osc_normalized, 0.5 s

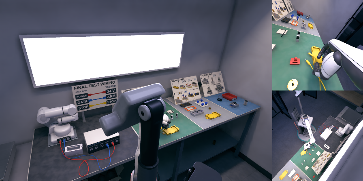R 327 -610 50, 3 -26 -97, -74 -66 16, 8, tips 24 46 155, 25 88 157, 9 62 105, -14 57 94, -30 55 85. Base. Camera -213 385 921, 59 -68 -42, -75 -66 2

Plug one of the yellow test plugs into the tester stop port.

[0.062, -0.073, -0.047, -0.010, 0.000, 0.026, 0.88, 0.000, 0.000, 0.000, 0.000, 0.000, 0.000, 0.000, 0.000, 0.000, 0.000, 0.000, 0.000, 0.000, 0.000, 0.000, 0.000, 0.000, 0.000]
